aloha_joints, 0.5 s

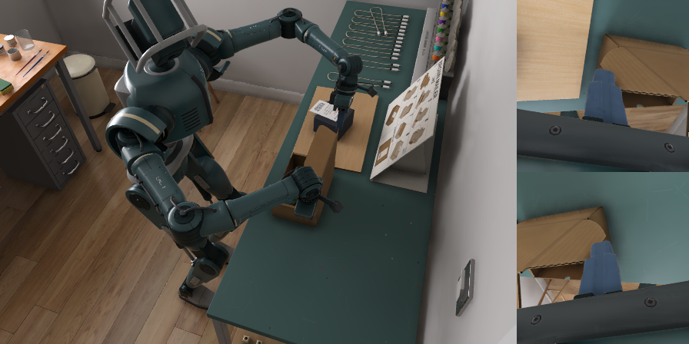R joints 87 41 -84 85 -79 80 -136, 528 -155 183, 1 33 -94, -1 -94 -33, 0. L joints 95 46 -96 85 -71 76 -144, 527 203 182, 0 -33 -95, 1 -95 33, 0. Torso joints 397. Base. Camera 697 -909 1220, -26 61 -75, 94 34 -5
[1.659, 0.808, -1.684, 1.476, -1.239, 1.326, -2.507, 0.00, 1.513, 0.714, -1.460, 1.482, -1.381, 1.401, -2.379, 0.00, 0.397, 0.000, 0.000, 0.000]

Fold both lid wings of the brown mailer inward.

[1.637, 0.745, -1.679, 1.400, -1.098, 1.488, -2.466, 0.00, 1.497, 0.649, -1.457, 1.404, -1.234, 1.546, -2.337, 0.00, 0.397, 0.000, 0.000, 0.000]
